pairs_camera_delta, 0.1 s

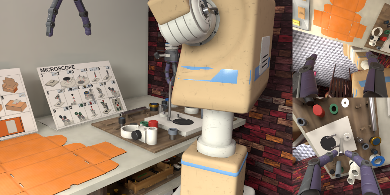R 114 -73 1338, -1 97 24, -36 -23 91, 17, tips 0 -17 146, 0 17 146. L -207 -182 784, -1 97 24, 48 -21 86, 126, tips 0 75 146, 0 -74 147. Base. Camera 452, 1 -97 -24

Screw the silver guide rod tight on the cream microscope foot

R: position x=+0 y=+0 z=+0 rotation rx=-0.1 ry=+6.8 rz=+1.6 grip=-8 thumb thumb_x=+0 thumb_y=+4 thumb_z=+0 index index_x=+0 index_y=-5 index_z=+0 | L: position x=+0 y=+0 z=+0 | base forward=+0 left=+0 turn_left=+0.0
